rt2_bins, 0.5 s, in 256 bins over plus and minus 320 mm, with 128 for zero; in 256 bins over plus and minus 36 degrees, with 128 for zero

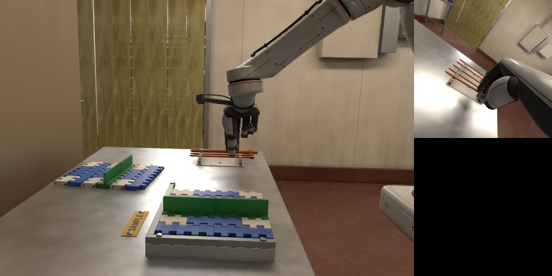R 581 -271 58, 0 -25 -97, 1 -97 25, 3, tips 21 54 176, 30 78 175, 8 78 175, -14 57 94, -30 56 85. Base. Camera 612 892 315, 4 -98 -19, -100 -4 2

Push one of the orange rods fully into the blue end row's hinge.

0 109 175 142 131 128 128 255 128 128 128 128 128 128 128 128 128 128 128 128 128 128 128 128 128 128
